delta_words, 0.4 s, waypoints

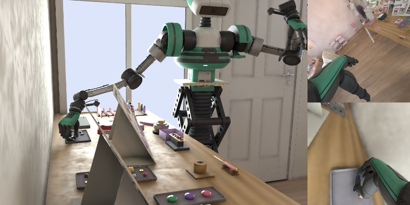R -377 388 1307, 0 100 0, -34 0 -94, 3, tips 17 34 106, 18 59 108, 7 44 74, -10 40 66, -21 39 60. L 649 -48 1352, 0 100 0, -21 0 98, 96, tips 15 12 123, 21 -106 124, 4 -106 125, -13 -107 122, -28 -104 102. Base. Camera 391, 0 15 99, 100 -1 0

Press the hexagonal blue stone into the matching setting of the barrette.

R right 0 close 3t501502498i501496498m500500497r500500497l500500498 L right 0 B500500500
